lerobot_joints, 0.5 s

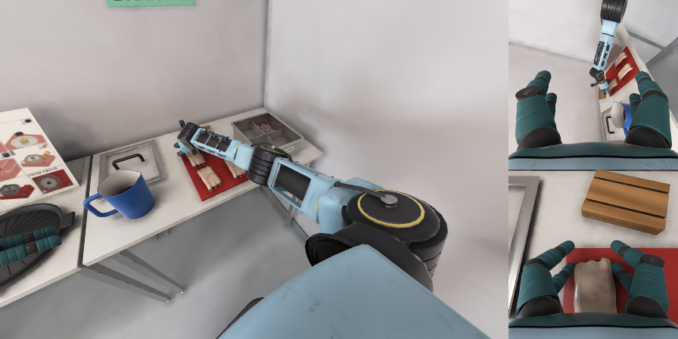R joints 66 15 -56 40 30 -50 127, 774 -229 42, 69 -10 -71, -15 -99 0, 49, tips 19 -33 131, 19 32 131, -19 35 131, -19 -36 131. L joints 29 41 2 127 106 -73 -5, 416 108 341, 23 -95 -22, -34 13 -93, 112, tips 19 66 131, 19 -66 131, -19 -66 131, -19 66 131. Torso joints 683. Base. Camera 115 -52 534, 52 -45 -72, -65 -76 0
{"right_j1.pos": 66.0, "right_j2.pos": 14.7, "right_j3.pos": -56.3, "right_j4.pos": 40.1, "right_j5.pos": 30.0, "right_j6.pos": -49.8, "right_j7.pos": 127.2, "right_grip.pos": 44, "right_thumb_x.pos": 18.6, "right_thumb_y.pos": -33.2, "right_thumb_z.pos": 131.3, "right_index_x.pos": 18.6, "right_index_y.pos": 31.8, "right_index_z.pos": 131.2, "right_middle_x.pos": -18.6, "right_middle_y.pos": 34.9, "right_middle_z.pos": 131.2, "right_ring_x.pos": -18.6, "right_ring_y.pos": -35.6, "right_ring_z.pos": 131.4, "left_j1.pos": 29.0, "left_j2.pos": 40.9, "left_j3.pos": 1.6, "left_j4.pos": 127.0, "left_j5.pos": 106.2, "left_j6.pos": -72.9, "left_j7.pos": -5.4, "left_grip.pos": 100, "left_thumb_x.pos": 18.6, "left_thumb_y.pos": 66.1, "left_thumb_z.pos": 131.0, "left_index_x.pos": 18.6, "left_index_y.pos": -66.2, "left_index_z.pos": 131.0, "left_middle_x.pos": -18.6, "left_middle_y.pos": -66.1, "left_middle_z.pos": 131.0, "left_ring_x.pos": -18.6, "left_ring_y.pos": 66.2, "left_ring_z.pos": 131.2, "t1.pos": 683.3, "forward.pos": 0.0, "left.pos": 0.0, "turn_left.pos": 0.0}

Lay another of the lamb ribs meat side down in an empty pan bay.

{"right_j1.pos": 67.0, "right_j2.pos": 16.2, "right_j3.pos": -55.5, "right_j4.pos": 43.8, "right_j5.pos": 31.3, "right_j6.pos": -54.7, "right_j7.pos": 126.3, "right_grip.pos": 31, "right_thumb_x.pos": 18.6, "right_thumb_y.pos": -27.2, "right_thumb_z.pos": 130.3, "right_index_x.pos": 18.6, "right_index_y.pos": 23.8, "right_index_z.pos": 130.3, "right_middle_x.pos": -18.6, "right_middle_y.pos": 23.8, "right_middle_z.pos": 130.2, "right_ring_x.pos": -18.6, "right_ring_y.pos": -24.6, "right_ring_z.pos": 130.4, "left_j1.pos": 28.9, "left_j2.pos": 40.9, "left_j3.pos": 1.6, "left_j4.pos": 127.1, "left_j5.pos": 106.2, "left_j6.pos": -72.9, "left_j7.pos": -5.3, "left_grip.pos": 100, "left_thumb_x.pos": 18.6, "left_thumb_y.pos": 66.1, "left_thumb_z.pos": 131.0, "left_index_x.pos": 18.6, "left_index_y.pos": -66.2, "left_index_z.pos": 131.0, "left_middle_x.pos": -18.6, "left_middle_y.pos": -66.2, "left_middle_z.pos": 131.0, "left_ring_x.pos": -18.6, "left_ring_y.pos": 66.4, "left_ring_z.pos": 130.6, "t1.pos": 683.3, "forward.pos": 0.0, "left.pos": 0.0, "turn_left.pos": 0.0}
